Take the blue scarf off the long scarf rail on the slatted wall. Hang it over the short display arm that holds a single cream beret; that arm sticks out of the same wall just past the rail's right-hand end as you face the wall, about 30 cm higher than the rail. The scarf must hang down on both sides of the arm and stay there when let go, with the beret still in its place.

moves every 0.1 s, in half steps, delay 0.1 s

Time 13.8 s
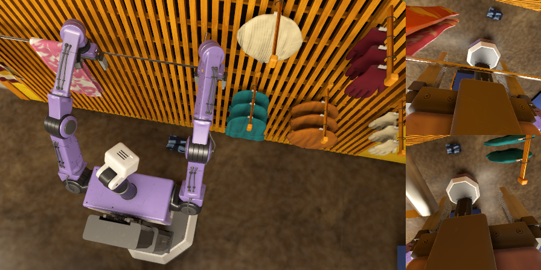C570 R499789407500600500598500482094e488775334 L378789429500600500598500482094e360776358

hold
R495500494500496500500 L498500488
R486502483502490499500 L495502471503500500500
R473502466503482500500 L489510445504500499500
R460504450506474501500 L483524424506500498500e426456398
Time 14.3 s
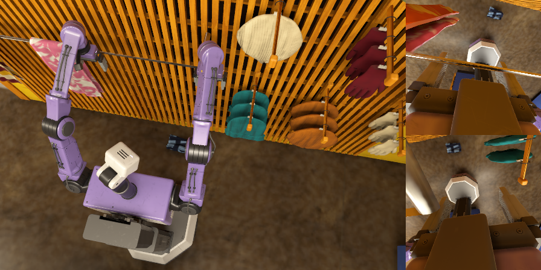C570 R498790406500600500599500486094e488774333 L378790427500600501598500482094e359774356

R454510445506470501500 L481548421506500498500e375484420
R447522450506468501500e519474418 L484570431507500499500e341520460
R442536462504466502493e560494437 L486586447507500499500e340548491
R434552471504462502500e584506454 L489592460507500499500e369558502
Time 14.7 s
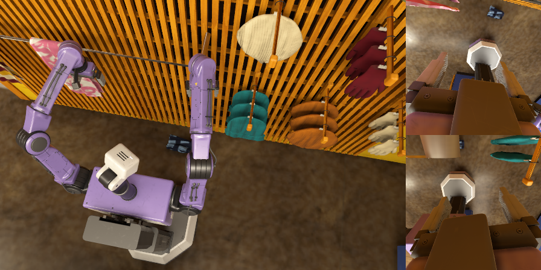C570 R490792396500600504600500504094e489768318 L375798413501600505598500482094e340770342

R433564474506460501495e583514470 L493590465504500499500e397556505
R432572475506458501500e573520486 L498578468503502500500e423550510
R429576477504458502496e571526505 L497558477502502499500e445542511
R431572483502462503500e567534521 L496534488e469526509
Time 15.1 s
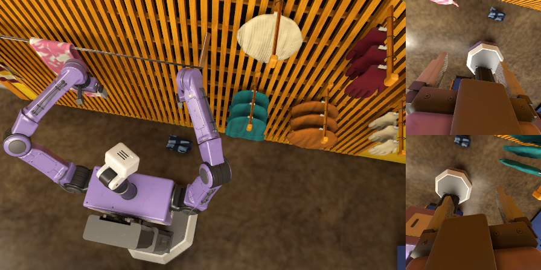C570 R476805391498600507595500531078e506770312 L373815407501600509598500482094e317782343

R439566487502466503497e558536528
R454552490502474503500e546532530
R467538490501480502500e533526525 L502500499
R481520495e519516518
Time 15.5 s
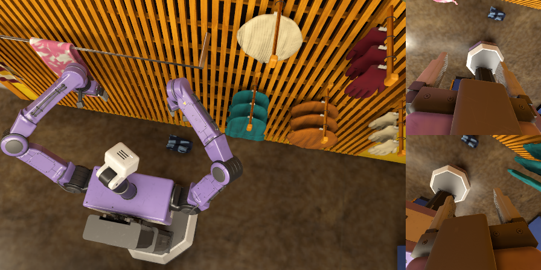C570 R467815390496600507589500546075e513775315 L373816406502600509598500482094e315783344

R490510497
hold
hold
hold
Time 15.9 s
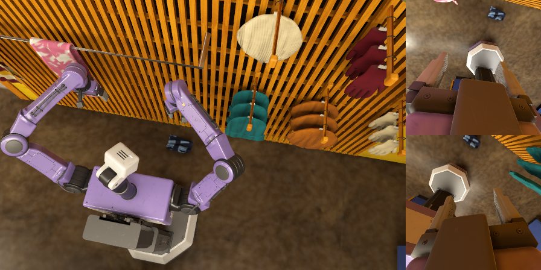C570 R465817389496600507587500549075e515777318 L373816406502600508598500481094e315783344

L500500500
R500506500e500506497 L500506500e500506500
R500514500e500516497 L500516500e500516500
R500528500e499528498 L500528500e500528500
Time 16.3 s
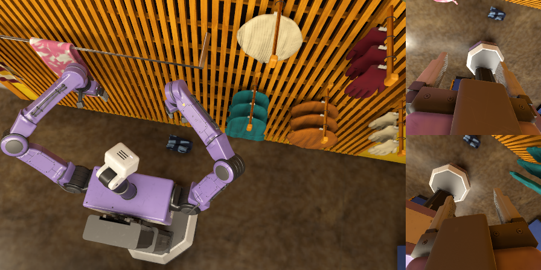C570 R465818389496600507587500549075e515778317 L373818406502600508598500481094e315784344

R500538500e500540500 L500538500e502540499
R500550500e502548499 L500548500e500548500
R500558500e504554499 L500558500e497554500
R500562500e504554499 L500562500e496554501
